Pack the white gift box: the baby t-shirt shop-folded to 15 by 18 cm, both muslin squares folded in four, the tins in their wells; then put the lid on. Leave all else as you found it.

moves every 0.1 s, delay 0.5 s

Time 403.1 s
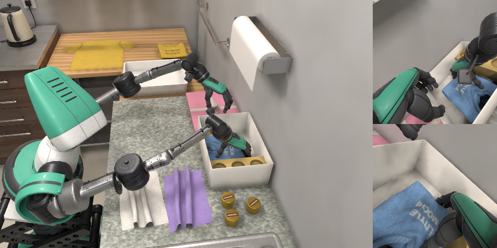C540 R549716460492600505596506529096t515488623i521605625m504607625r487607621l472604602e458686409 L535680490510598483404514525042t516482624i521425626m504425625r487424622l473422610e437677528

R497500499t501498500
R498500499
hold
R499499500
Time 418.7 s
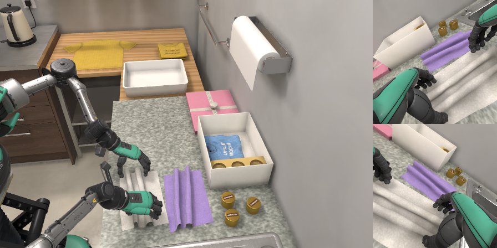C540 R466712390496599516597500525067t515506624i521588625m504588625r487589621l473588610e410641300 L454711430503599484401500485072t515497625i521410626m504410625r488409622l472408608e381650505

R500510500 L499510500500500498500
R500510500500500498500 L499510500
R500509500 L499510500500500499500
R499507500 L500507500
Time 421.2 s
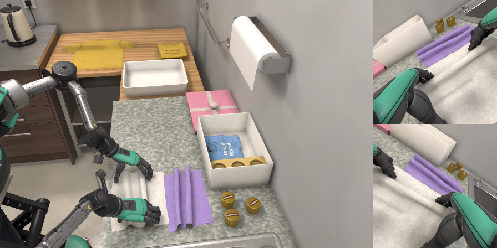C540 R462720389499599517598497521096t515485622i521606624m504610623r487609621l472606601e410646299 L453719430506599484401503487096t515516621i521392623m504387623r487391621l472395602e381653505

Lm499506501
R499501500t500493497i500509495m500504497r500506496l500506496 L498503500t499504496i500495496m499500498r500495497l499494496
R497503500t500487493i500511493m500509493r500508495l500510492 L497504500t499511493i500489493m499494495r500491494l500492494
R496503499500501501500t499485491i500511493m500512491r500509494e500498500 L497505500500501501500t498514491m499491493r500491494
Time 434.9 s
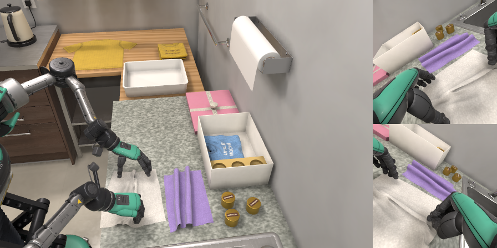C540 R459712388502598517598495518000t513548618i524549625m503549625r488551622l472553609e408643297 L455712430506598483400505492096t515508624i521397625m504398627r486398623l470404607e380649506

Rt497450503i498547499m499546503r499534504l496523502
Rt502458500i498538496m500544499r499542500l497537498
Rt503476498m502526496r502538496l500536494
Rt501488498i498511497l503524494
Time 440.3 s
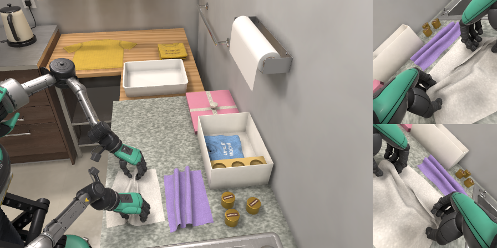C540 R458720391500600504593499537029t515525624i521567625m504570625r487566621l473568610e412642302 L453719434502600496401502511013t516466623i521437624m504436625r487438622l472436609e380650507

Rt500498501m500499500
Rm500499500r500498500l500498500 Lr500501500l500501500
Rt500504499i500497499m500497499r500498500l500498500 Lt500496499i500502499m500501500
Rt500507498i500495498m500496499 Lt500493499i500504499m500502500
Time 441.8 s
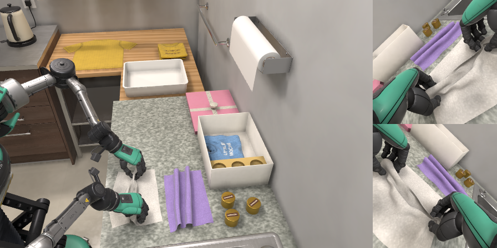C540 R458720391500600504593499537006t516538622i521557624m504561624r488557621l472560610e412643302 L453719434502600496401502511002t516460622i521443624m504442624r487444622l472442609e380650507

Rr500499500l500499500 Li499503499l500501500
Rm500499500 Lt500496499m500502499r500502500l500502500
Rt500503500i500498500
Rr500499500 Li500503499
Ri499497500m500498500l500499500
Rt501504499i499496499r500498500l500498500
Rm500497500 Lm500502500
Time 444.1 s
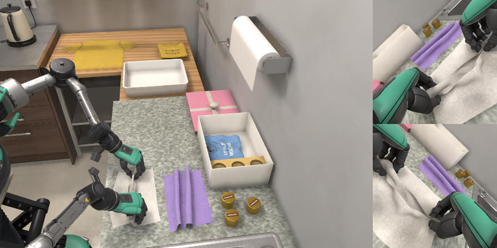C540 R458719391500600504593498537001t515539623i521555625m504556625r488550622l472552610e411643302 L453719434502600496401502511000t516459623i521445625m504445625r487449622l472447609e380650507

R503478500501500498500 L502478501499500497500i499504499
R504477500501500498500 L504478500
R505477501501500498500 L505478500500500498500
R507479501501500498500 L506479501500500497500
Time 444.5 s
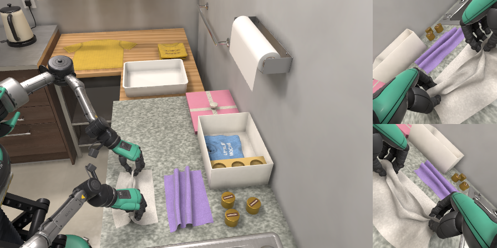C540 R459713391504600505593494537001t515539623i521554625m504556625r488550622l472552610e410640300 L454712434505600496401506511000t516459623i521445625m504445625r487450622l472447609e378647508

R508480501501500497500 L507480501500500497500
R510481501501500497500 L510481502500500498500e501491498
R512482501501500498500 L512482502500500498500
R514484502501500498500 L513484502500500497500
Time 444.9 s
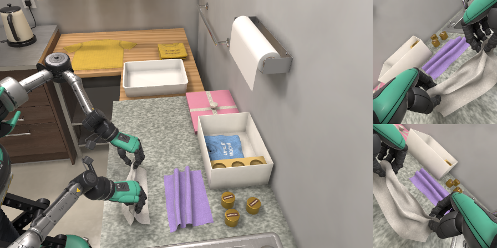C540 R460703391508599507593490536001t515539623i521554625m504556625r488550622l472552610e408636299 L455702434510599495401510511000t516459623i521445625m504446625r487450622l472448609e377644509

R513487502501500498500e501495504 L512488501
R510490501501500498500e500494503 L510490501499500498500
R507493501 L507493501
R504496501 L503496501
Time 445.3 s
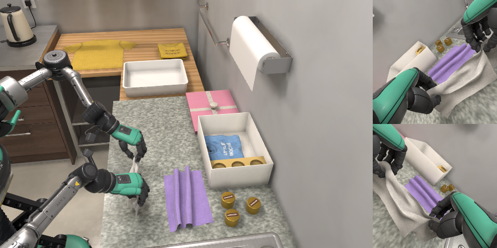C540 R464694391512599508592486536001t515539623i521554625m504556625r488550622l472552610e407634298 L458694435513599495402514511000t516459623i520445625m504446625r487450622l472448609e376641508

hold
hold
L500500500
hold
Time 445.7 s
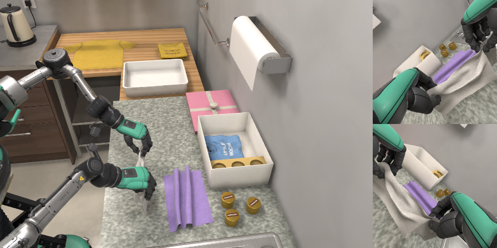C540 R469689392514599510592483536001t515539623i521554625m504556625r488550622l472552610e408632300 L463688435516599495402516511000t516459623i520445625m504446625r487450622l472448609e377640507

hold
hold
R497499499 L497500500
R494499499 L494500499
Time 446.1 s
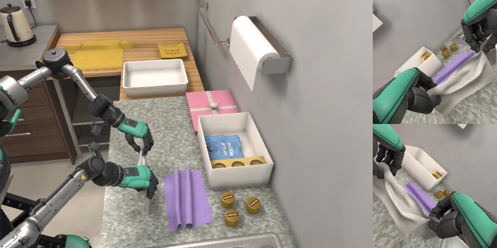C540 R470687392515598510592483536001t515539623i521554625m504556625r488550622l472552610e408631300 L464687435517598494402518511000t516459623i520445625m504446625r487450622l472448609e378640507

R491500499499500501500 L491499499501500501500
R488500498499500502500 L488499498501500502500
R484500498499500503500 L484500498500500503500
R481501498499500503500 L481501498500500503500
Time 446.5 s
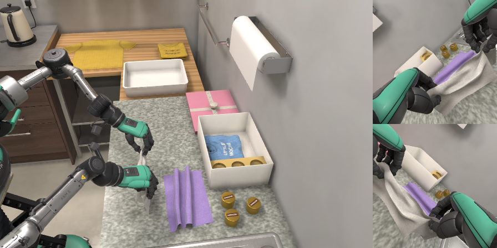C540 R470688392515598510592483536001t515539623i521554625m504556625r488550622l472552610e408631300 L465687435517598494402518511000t516459623i520445625m504446625r487450622l472448609e378640507

R479501497499500503500 L478501497500500504500
R477502496499500503500 L477501496500500504500e494496503
R474503496498500503500 L475503496501500503500e493497504
R473505497498500503500 L473505496501500503500e492497505
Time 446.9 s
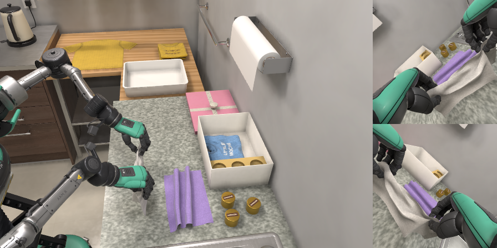C540 R467688392513599509592484536001t515539623i521554625m504556625r488550622l472552610e407631299 L461687435516599495402516511000t516459623i520445625m504446625r487450622l472448609e376640508

R475508497498500503500 L475508497500500504500e494500503
R479510497499500504500 L479510498500500504500
R486516498498499505500 L486516498501500505500
R494522499498499506500 L493522499501500507500
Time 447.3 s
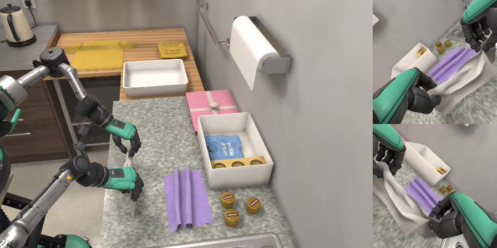C540 R459688391510599508592488536001t515539623i521554625m504556625r488550622l472552610e405631296 L453688434511599495401512511000t516459623i520445625m504446625r487450622l472448609e374639510

R505521500498500506500e507504508 L505520501501500507500
R514518502498500505500e509501512 L514518502501500505500
R521515503498500504500 L521515503500500504500
R524513504499500504500 L523513503500500504500
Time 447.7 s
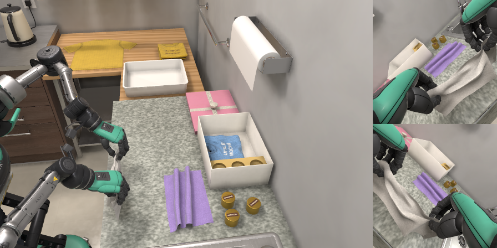C540 R447691389505600506593493536001t515539623i521554625m504556625r488550622l472552610e403631294 L441691432506600495401507511000t516459623i520445625m504446625r487450622l472448609e371639512

R523513503499500504500 L523513503500500504500
R523513503499500503500 L523513503501500503500
R522513503498500503500 L522514503501500503500
R522513503498500503500 L522514503500500503500e513502489
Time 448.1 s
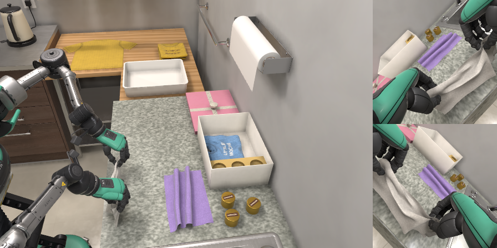C540 R446699389497600503593502537001t515539623i521554625m504556625r488550622l472552610e406633297 L441699432498600497401498511000t516459623i520445625m504446625r487450622l472448609e374641510

R521513503499500502500 L522513503500500503500
R520513503499500502500 L521511503500500502500
R519511503499500502500e507503514 L519511502500500502500
R518510503 L517510502500500502500
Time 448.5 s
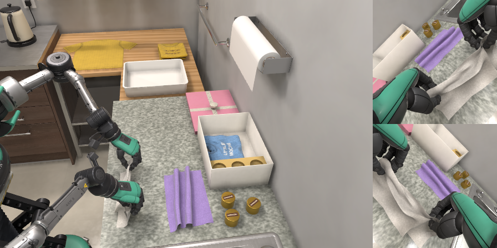C540 R458706390490600500593509537001t515539623i521554625m504556625r488550622l472552610e410636303 L452706434491600498401491511000t516459623i520445625m504446625r487450622l472448609e380643506

R515508502500500501500 L514508502
R512506501500500501500 L512507502501500501500
R508504501 L508505501
R505503501500501500500 L505503500
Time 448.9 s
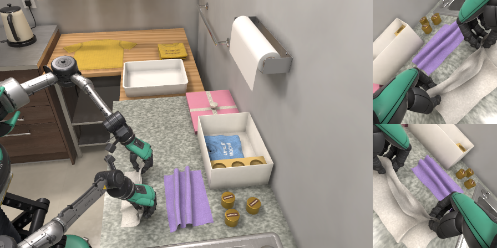C540 R467712392485599498592514537001t515539623i521554625m504556625r488550622l472552610e415639309 L461712435486599498402486511000t516459623i520445625m504446625r487450622l472448609e386645500

R503502500
L501500501
R499499500
hold
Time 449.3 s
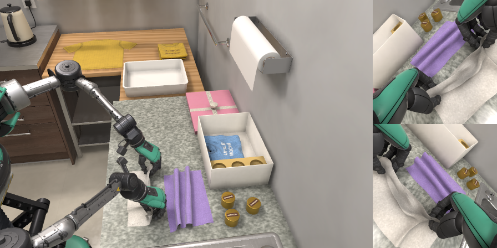C540 R473716392483599497591517537001t515539623i521554625m504556625r488550622l472552610e417641314 L467715436483599498402483511000t516459623i520445625m504446625r487450622l472448609e390647496

hold
R501500500t500505499i499496499m500499500r500501500l500502500 Lt500496499i500503499m501501500r500499500l500499500
R502499500500499500500t500495500i500505500m500507500r499510501l497510501 L501499500t500506500i500494500m500493501r499490501l498492501
R502499500500499499500t500483502i500518501m500516501r500518501l499520501 L503499500500500499500t499519502i501483501m500482501r500482501l499479501
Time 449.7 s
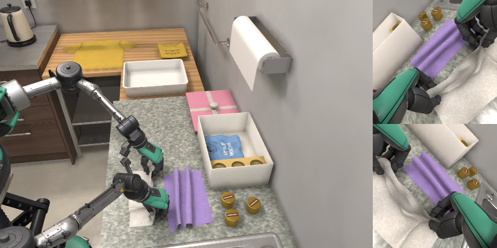C540 R475717393483598497592517536001t515539623i521554625m504556625r488550622l472552610e417642315 L469717436482598499402483511000t516459623i520445625m504446625r487450622l472448609e391648495

R503499500500499499500t500477501i500523500m500516500r500521501l501524500 L504498501500501499500t499525501i500478500m500483500r500479500l500477500
R505498501500499499500m500515500r501519499l502518499 L504498501499502498500i500483500m500484500r501481499l501483499
R506497501501499498500r500510499 L505498501t500510500m500491500r501489499l501490499
R506497500501498498500r500506499l501504499 L506497502500501498500r500494500l501494499
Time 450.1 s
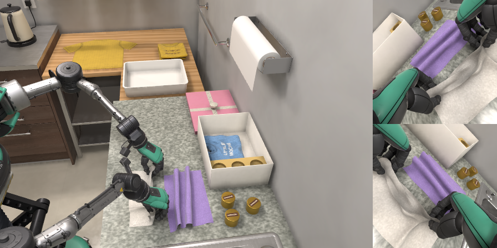C540 R475717393483598497592517536001t515539623i521554625m504556625r488550622l472552610e417642315 L469717436483598499402483511000t516459623i521445625m504446625r487450622l472448609e391648495

R507497499501498497500 L507496502500501497500r500498500
R507495499501499497500 L507495502500501497500l501499500
R507494499501499497500 L507495502499501497500
R507493500501499497500 L507494502499501497500
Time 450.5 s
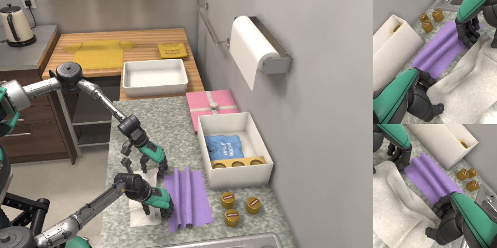C540 R477717393484599497591516538039t515519625i521575625m504573625r487572622l472576610e418642316 L471716436484599498402485513039t515481624i521425625m504428625r487428622l471425610e391648495

R507493500502499498500 L506494502500501497500e500495500
R506493500502500498500 L505492502500501497500
R504493499501500497500 L504492501499501497500
R503491500501499497500 L503492501499501497500
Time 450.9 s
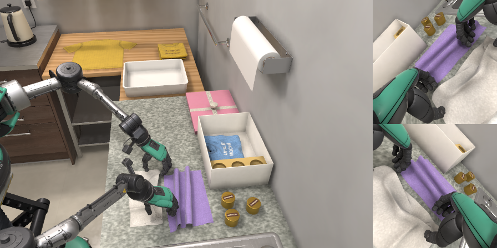C540 R480715393488599498591512540046t515516624i521577625m504577625r487578621l473580609e417642315 L474715437488599499402488514046t515484624i521422625m504423625r488422622l472420609e391648495

R502492500501499497500e498495497 L502492501500501497500
R502493500501499497500e497494496 L502492501500501497500
R502493500501499498500 L501493500499500497500
R501494499501500498500 L501494500499500498500
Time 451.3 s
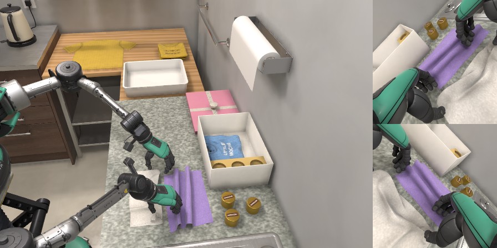C540 R483713393491600500591508541046t515516624i521578625m504577625r487578621l473580609e417642314 L477712438492600498402492516046t515484624i521422625m504423625r488422622l472420609e391647496

R500495499501500498500 L500495501500500498500
R499496500 L500496501
R500497500 L500497500
L500498500500501500500
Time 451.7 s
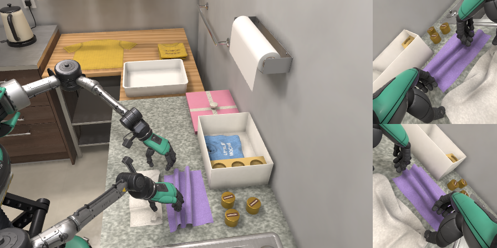C540 R484709393496600502590503543046t515516624i521578625m504577625r487578621l473580609e417640313 L478709439496600497402497517046t515484624i521422625m504423625r488422622l472420609e390646497

hold
hold
hold
R497501501501502499500t500506500i500495500m500495500r500495500l500495500 L499499501500501500500t500505500i500495500m500494500r500495500l500495500
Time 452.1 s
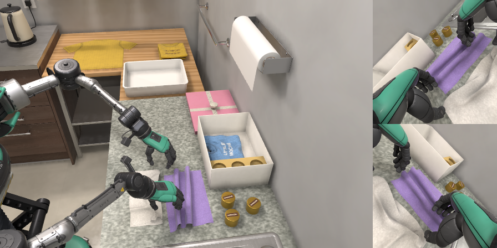C540 R485707393498600503590500543046t515516624i521578625m504577625r487578621l473580609e416640312 L479707439499600497402500517046t515484624i521422625m504423625r488422622l472420609e389646498

R494503502501504499500 L498497503500503500500t500510500i500490500m500489500r500489500l501492500
R490505502501507499500t500506500i500495500r500495500l500495500 L496494505500506500500
R487506503500509498500t500504500i500495500m500495500r500495500l500495500 L495493507499508499500i500494500r500494500
R485508503500510498500t500504500i500496500r500495500 L494492509499509500500l500497499
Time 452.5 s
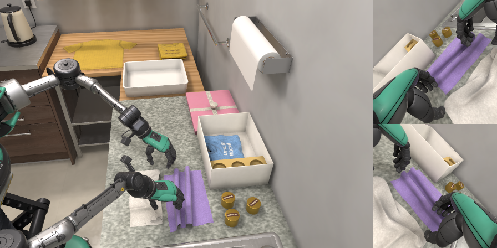C540 R485707393498600503590500543046t515516624i521578625m504577625r487578621l473580609e416639312 L479706439499600497402500518046t515484624i521422625m504423625r488422622l472420609e389646498

R486508504501510499500t500510498i500495499l500497500 L493492509500510500500
R490509503501507500500t500501500i500499500 L493493507500510500500
R493508502500504500500t500507498i500496499m500498499 L493494505500511500500
R495508501499503500500t501516495i500491498m501495498e502500505 L493494505501511500500
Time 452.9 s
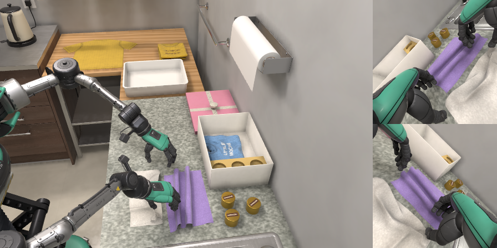C540 R482709393500600504593498535035t515522624i521572625m504572625r487573622l473575609e416639312 L478705440499600497403500524065t515493625i521413625m504413625r488412622l473412609e388646499

R496507501500503500500t500497501i500501501m500500501e502500505 L492495505501511500500
R497506501500502500500i500504501 L492496504500511500500
R498507501t499488503m500503501 L493496501500511500500
R499507501m500501500 L494496500501511499500
